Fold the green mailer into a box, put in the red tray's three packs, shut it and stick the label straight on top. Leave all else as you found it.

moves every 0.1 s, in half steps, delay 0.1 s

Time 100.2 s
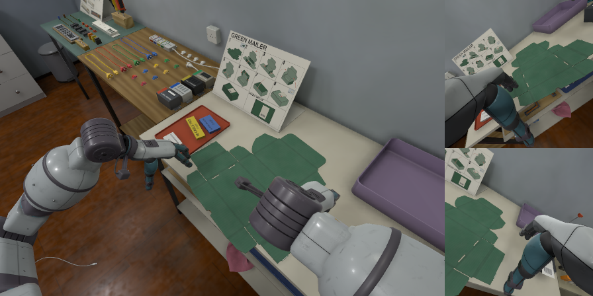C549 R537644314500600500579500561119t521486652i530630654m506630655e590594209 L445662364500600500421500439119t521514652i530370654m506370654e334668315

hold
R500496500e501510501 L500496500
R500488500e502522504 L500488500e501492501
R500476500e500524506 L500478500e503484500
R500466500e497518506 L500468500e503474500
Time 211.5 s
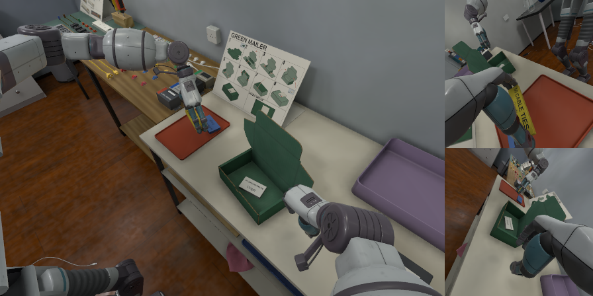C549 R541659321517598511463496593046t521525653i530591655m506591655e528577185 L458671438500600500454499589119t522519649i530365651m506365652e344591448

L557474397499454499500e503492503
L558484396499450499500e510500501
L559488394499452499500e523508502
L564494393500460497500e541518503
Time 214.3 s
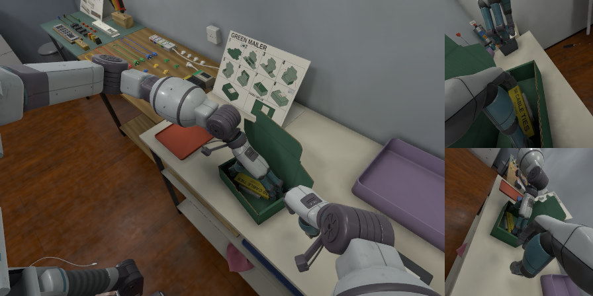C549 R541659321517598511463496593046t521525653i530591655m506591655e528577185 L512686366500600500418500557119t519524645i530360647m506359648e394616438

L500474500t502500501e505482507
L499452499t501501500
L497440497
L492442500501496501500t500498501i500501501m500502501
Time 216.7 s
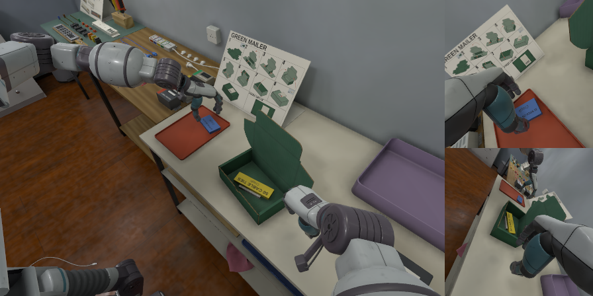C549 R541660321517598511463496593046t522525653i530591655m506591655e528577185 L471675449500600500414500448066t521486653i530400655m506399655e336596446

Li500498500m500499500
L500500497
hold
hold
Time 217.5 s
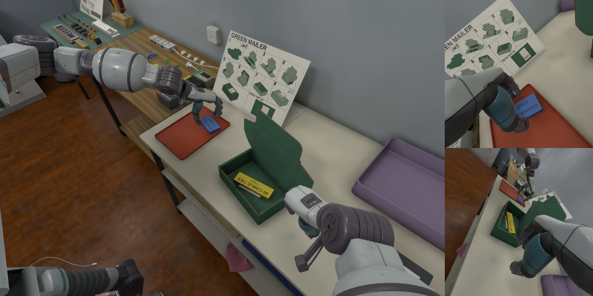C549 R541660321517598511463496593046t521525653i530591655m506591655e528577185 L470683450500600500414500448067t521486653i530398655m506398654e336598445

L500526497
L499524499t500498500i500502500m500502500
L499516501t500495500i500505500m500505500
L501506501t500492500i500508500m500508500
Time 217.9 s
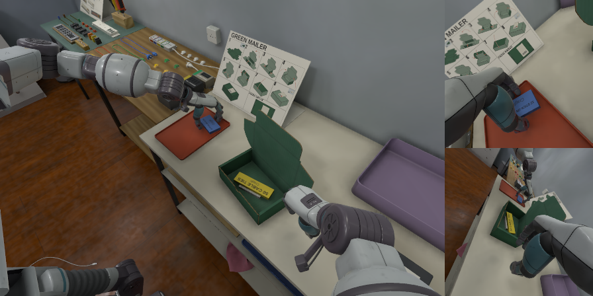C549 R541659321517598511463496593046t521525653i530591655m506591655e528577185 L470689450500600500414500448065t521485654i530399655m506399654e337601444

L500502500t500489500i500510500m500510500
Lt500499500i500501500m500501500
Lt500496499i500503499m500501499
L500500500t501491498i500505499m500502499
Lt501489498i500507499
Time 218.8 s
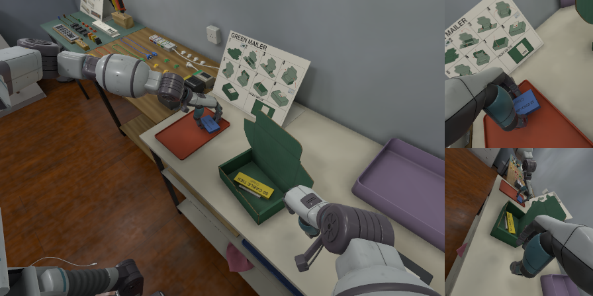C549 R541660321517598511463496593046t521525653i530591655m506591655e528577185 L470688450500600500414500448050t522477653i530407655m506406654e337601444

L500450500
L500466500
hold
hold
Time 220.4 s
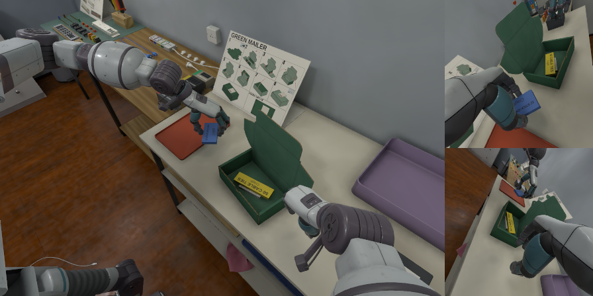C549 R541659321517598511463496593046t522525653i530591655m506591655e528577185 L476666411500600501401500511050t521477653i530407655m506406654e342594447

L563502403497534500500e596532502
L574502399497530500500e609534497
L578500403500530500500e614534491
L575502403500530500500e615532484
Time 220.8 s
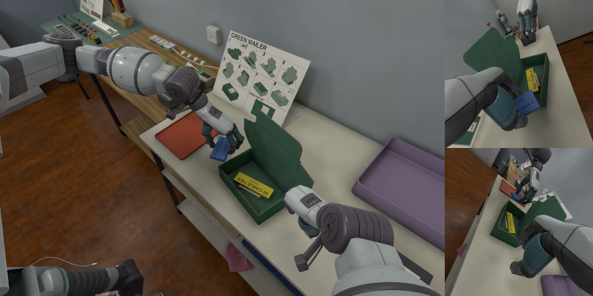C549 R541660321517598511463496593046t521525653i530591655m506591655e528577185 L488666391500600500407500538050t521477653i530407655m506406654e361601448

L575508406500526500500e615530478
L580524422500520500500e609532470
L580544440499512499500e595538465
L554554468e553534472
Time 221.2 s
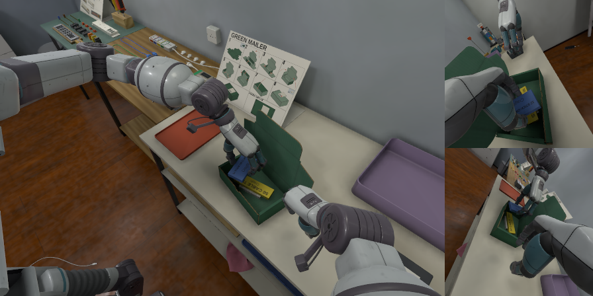C549 R541659321517598511463496593046t522525653i530591655m506591655e528577185 L506669371499600501417499555050t521477653i530407655m506406654e387608443

L518556492
L500542503
L496532504t501492499i500506499m500503500
L499516501t500497500i500502500m500501500
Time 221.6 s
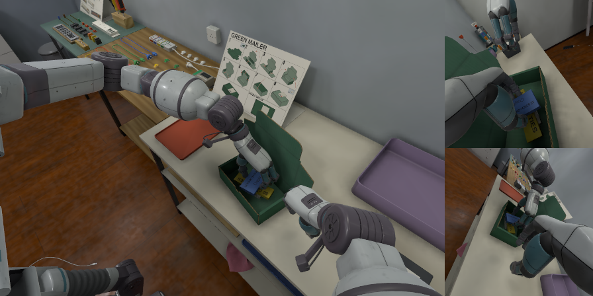C549 R541659321517598511463496593046t521525653i530591655m506591655e528577185 L513680367499600500418500557050t521477653i530407655m506406654e394614438

L500506500t500501500i500499500m500499500
hold
Li500499500m500499500
Lt500501500i500499500m500499500
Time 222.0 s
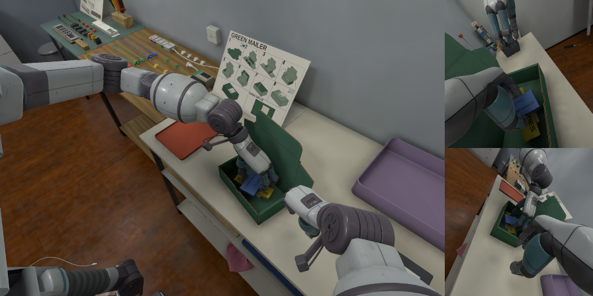C549 R541660321517598511463496593046t521525653i530591655m506591655e528577185 L513682367500600500418500557053t521479653i530406655m506405654e394615438

Lt500503500i500497500m500497500
Lt500504500i500496500m500496500
Lm500497500
Lm500499500
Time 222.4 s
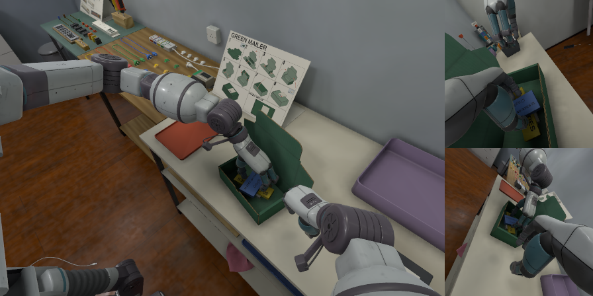C549 R541659321517598511463496593046t521525653i530591655m506591655e528577185 L513682367500600500418500557058t521481653i530403655m506402654e394615438

L500494500
L499468499
L489440498t500497500i500502500m500502500
L452432499504504496500t500494500i500505500m500505500
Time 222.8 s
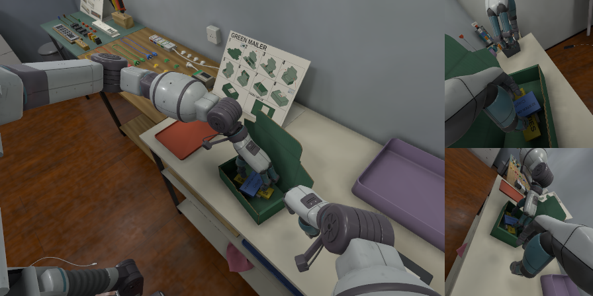C549 R541660321517598511463496593046t521525653i530591655m506591655e528577185 L513679367500600500418500557061t521483653i530401655m506401654e394614439

L414440505508510491500
L408448535511512488500t500495500i500505500m500505500e405452538
R496498507 L424456568509512487500t500499500i500501500m500501500e400444535
R490492543501498496500 L452466594508512488500t500495500i500504500m500501500
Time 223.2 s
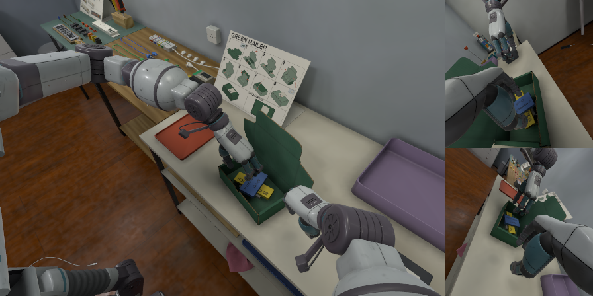C549 R541659321517598511463496593046t521525653i530591655m506591655e528577185 L498665370507600506421502561051t521477653i530406655m506406654e380606445

R485488576501492493500 L475476607509512490500t500499500i500502500m500502500
R491488568497472494500 L493478614509512490500t500497500i500503500m500502500
R505492542493452496500e532500565 L504480607509516490500t500501500i499500500
R515490525490444496500 L512484573510530498500i500499500
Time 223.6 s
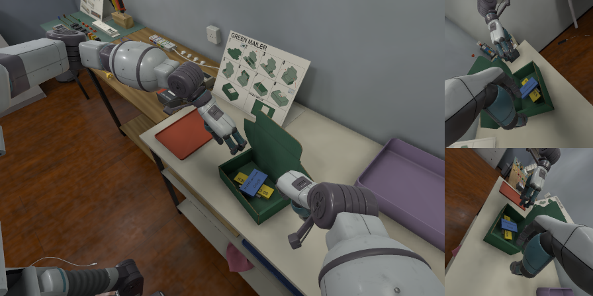C549 R539658332519597513454498589046t522525653i530591655m506591655e534579195 L491659392517598512427505568045t521475653i530409655m506408654e362596449

R521490519489444498500 L514488535507548507500i500499500
R526490519487444496500 L520492516509556511500
R529490519487444496500 L527492514509558511500
R528490517487444496500e526494584 L529490513509558511500
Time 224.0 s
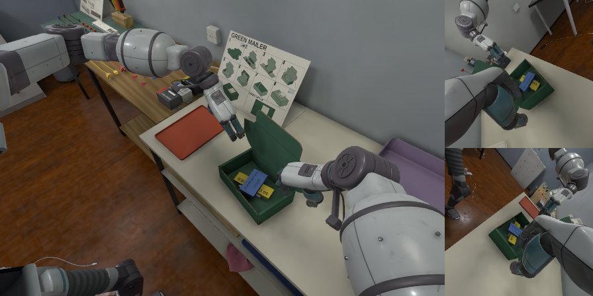C549 R543655337516598513421505562046t522525653i530591655m506591655e540580210 L494656403520597512452499588046t521475653i530409655m506409654e367593450

R529492516486444498500e523490584 L527490514508558512500
R530488514487444496500e521490587 L528488517510558512500
R530488511487448496500 L528488517510558512500
R520492508491468498500 L528490520510558512500e594480483
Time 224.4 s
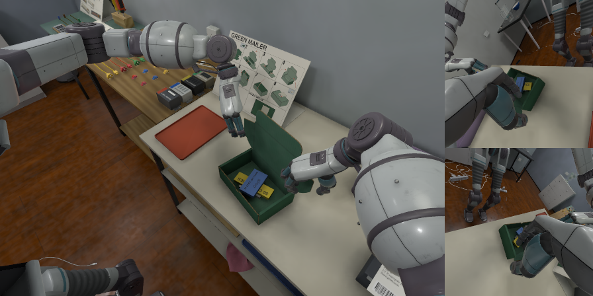C549 R549653341513599511403511523046t522525653i530591655m506591655e544579228 L500653407518598509495492600046t521475653i530409655m506409654e385592449

R509498502496488499500 L525490520509554511500e587478482
R501500499 L516492512506532508500
L506498503504510504500
hold
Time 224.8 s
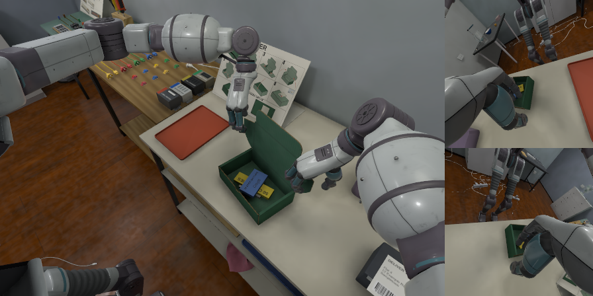C549 R552652342513599509401512508046t522525653i530591655m506591655e545578234 L505651411514599508531488594046t521475653i530409655m506409654e401589446

hold
L500500500
hold
R501502499
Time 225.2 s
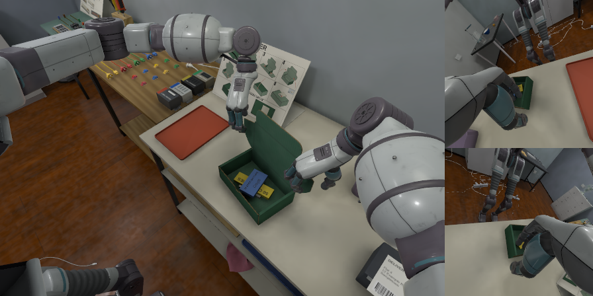C549 R551652342513599509401512508046t522525653i530591655m506591655e545578234 L505651411514599509532487594046t521475653i530409655m506409654e402589445

R503502497
L500502500
hold
hold
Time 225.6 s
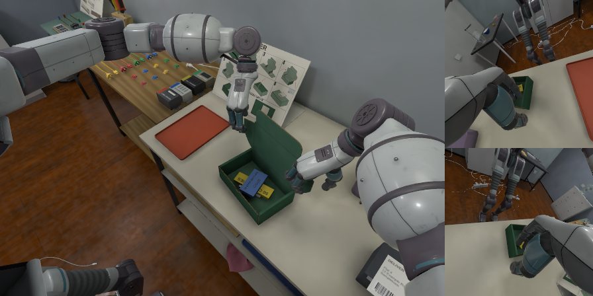C549 R552652341513599509401512508046t522525653i530591655m506591655e545578234 L505651411514599509532487594046t521475653i530409655m506409654e402589445

hold
R489500517500502500500t500497500i500503500m500503500 L511498485t500503500i500497500m500497500
R479500535500506500500 L523498469500498500500
R473500541501514501500 L525500461500490500500
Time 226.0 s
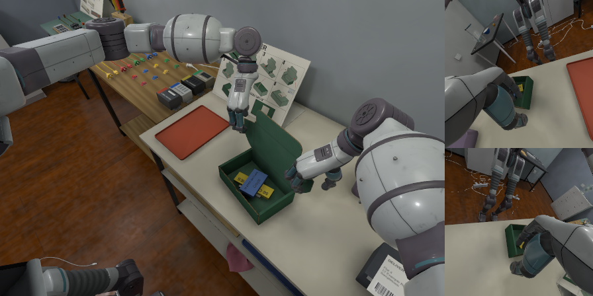C549 R551652343513599509401512508047t522525653i530592655m506592655e545579235 L506651410514599509532487594047t521476653i530408655m506408654e403589445

R473500535504526501500e500500500 L521500460497476497500
R470498521509558505500e494498456 L508498464493442493500e455510513
R468494508513586507500e488500416 L496494469487412491500e412510525
R470492500513580507500e484500414 L488492475487418491500e412510522
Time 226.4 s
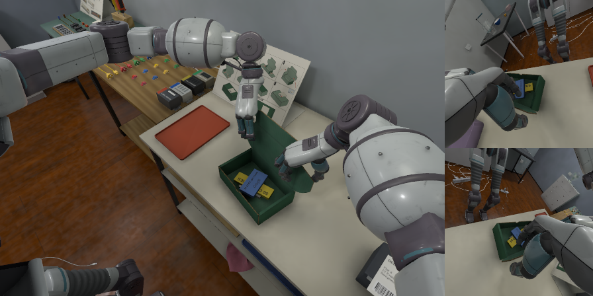C549 R545652351513599508406510532051t521522653i530594655m506594655e545579234 L511652402513599510509489599052t521478653i530406655m506406654e402591445

R477492498513558507500e487500434 L488492481490442491500e431508516
R487492499518544513500e483506438 L494492486481456488500e435512511
R487494499525538520500e480518433 L495496487471460484500t502498500e428522507
R489490500529534521500e476520432 L497490489468464481500t502497500
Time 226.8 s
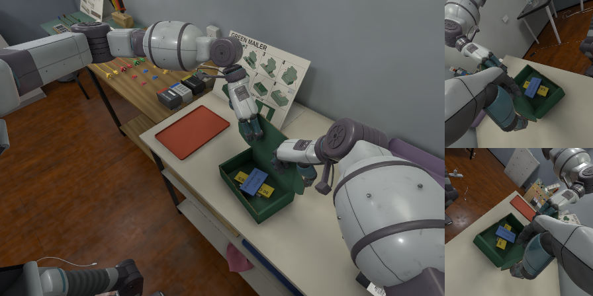C549 R540651350512599511432500573054t520520653i530594655m506594655e542579219 L508650397514599507461499592055t520481653i530406655m506406654e387593448

R484490499531532520500t503503500e475522436 L492490485469468480500t503496500
R483488501530530517500t503504500e473520440 L492490485472470477500
R483492504532526516500e474522446 L495494485475474477500t503495500
R486494506532524513500t503505500e474526452 L499494486475478477500
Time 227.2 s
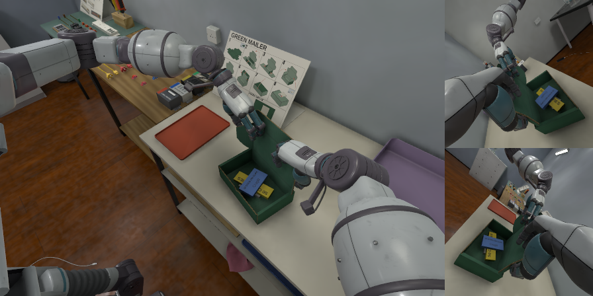C549 R537648351502595530453475585054t520519653i530594655m506594655e537583206 L508647393529595491441525577054t520480653i530406655m506406654e371597449

R488496508530522511500e474532457 L502496483475482477500t503495499m499499500
R486496509530514511500t503505499e473544467 L502496483478486477500t502495499
R485496511530508509500t503505499m499501499e471560476 L502496483481492477500
R486498509529502507500e468572481 L505498486482498475500m501500500
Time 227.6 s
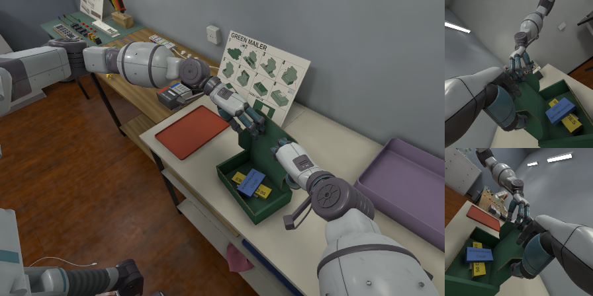C549 R534646354500587550469452582053t521521653i530594655m506594655e532590197 L509646389546587480437547561052t522478653i530406655m505406654e361604447

R488498510527496506500e468574490 L506500484483504477500
R495500509520496505500t501504500m500501500e479552497 L505502491489504485500
R497500506506498503500m500500501e493520502 Lt501497500
R503502500491500498500t500503500e512478505 L500502503506498508500e506484508
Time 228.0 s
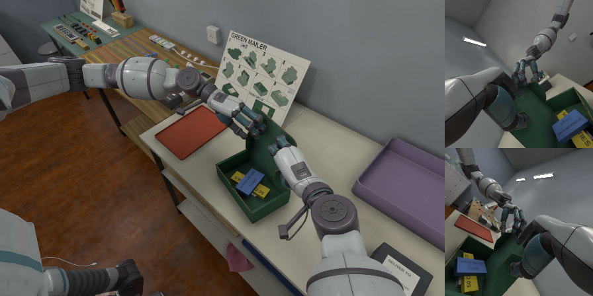C549 R531645356496576565471437572052t523522653i530594655m505595654e526603194 L510644387558576471445563556052t522477653i530406655m506405654e357616441

R507504493479502494500m501499501e527442509 L496502510513496518500t500498500e514458521
R514502488474502493500t499502500e527436509 L494502516516498521500e515460519
R520500481484492496500e507482501 L490500526510508512500t499499500e506496503
R527496473497480500500t499501500e488526495 L489496536501520501500t499500500e500522489
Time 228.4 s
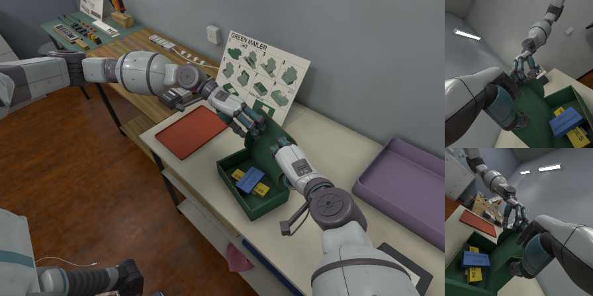C549 R533646354499584555470447580050t523524653i530594655m506594655e530594196 L509645389550584478439552559050t523476653i530406655m506405654e359610444

R531498472510468504500e485552505 L490496540493534493500t499501501e512542481
R536494479516456506500t499498500 L496494540488544489500
R536500487512446505500 L502500537490552493500t499501500
R534496493503448506500t500501500i500498500m500498500 L506496532493552502500t500498500i500502500m499501500
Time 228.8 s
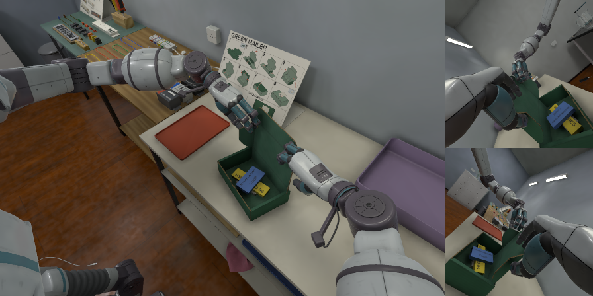C549 R539645349485581557454444569049t522524653i530594655m506594655e528603197 L506644396547581465455556570051t522477654i530406655m506405654e362618441

R521484484485480516500t500504500i500495500m500494500 L491482527490522520500t500494500i500505500m499505500
R510468466470516527500i500495500e508452477 L474468522487484537500t500495500i500505500e481454523
R502464453463536526500t500504500i500495500m500494500 L458464522492464544500t500495500i500505500m500505500e443438532
R502474453463542523500t500503500i500495500m500496500 L457474520495458544500t500496500i500505500m500505500e435436530
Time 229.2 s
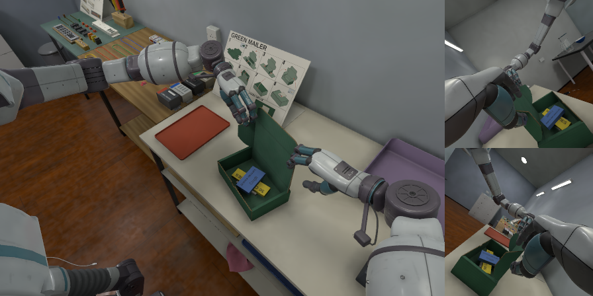C549 R544643344467582546451443566043t521526653i530590655m506589655e531602204 L505641402530582452458557571043t522473654i530410655m505409654e370616442

R508488464461544521500t500503500 L468488523496456543500t500498499i500502500m500501500
R519492477463542523500 L487492529495458541500t500489497i500507498m500503499
R529498495465534533500t500509499i500494499m500496499 L507498531483466545500t499499500i500501500m500502500
R537502510466524542500t500501500i500499500m499500500 L524500530474474546500t500495499i500504499
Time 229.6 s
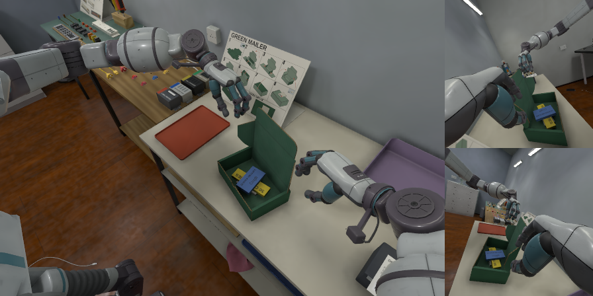C549 R545638335465588532485461591036t522529653i530586655m506586655e530589193 L497638407516588456423539550034t522468653i530415654m505413654e358602447

R543504524468520547500e529494557 L539504528469478548500t501491498i500507499m500504499e561488505
R544508532469520548500m500502500 L548508525469480548500t500501500i500499500m501500500e572490501
R533522541474520549500 L550522514465480544500t499506501i500496501m500499500e573508494
R519538545479518549500i500501500 L547536499463482537500t499509502m500498501e565526486
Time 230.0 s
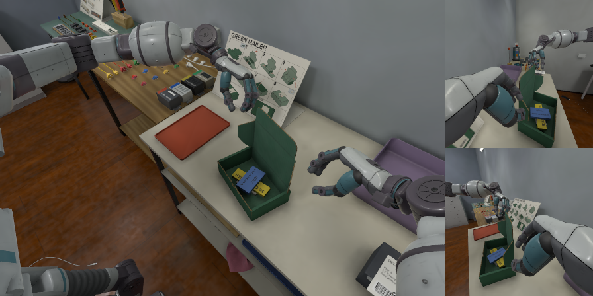C549 R553639339440578520512484598033t522531653i530584655m506585655e536588203 L503638413495578438405516528022t522460651i530421653m506416653e370600448

R508528529489510530500 L529528495475490521500e541522488
L511508497492496506500
R496496499
L494498497
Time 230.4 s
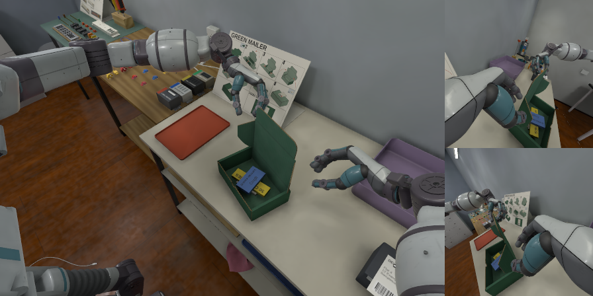C549 R555644345425563518522498598034t522531653i530585655m506586654e538592213 L510642412487564424402503519034t521469653i530415654m506414654e380603446

hold
hold
R503502503 L503502503
R500500503 L500502503
